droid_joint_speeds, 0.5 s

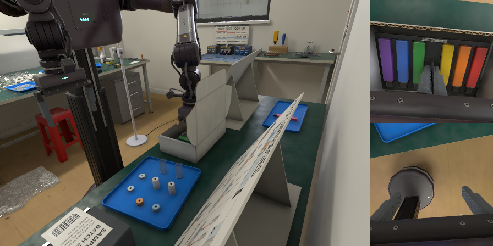R joints -43 131 25 131 -52 6 156, 360 -260 1004, 0 0 -100, 0 -100 0, 110. L joints 81 8 -120 63 -59 5 154, 532 63 838, 0 1 -100, -10 100 1, 3. Torso joints 823. Base. Camera 954 -471 1232, -58 67 -46, 78 63 -6

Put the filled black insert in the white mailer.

[0.00, 0.00, 0.00, 0.00, 0.00, 0.00, 0.00, 0.00, -0.03, -0.13, 0.02, -0.14, -0.03, 0.02, 0.01, 1.00, 0.000, 0.000, 0.000, 0.000]
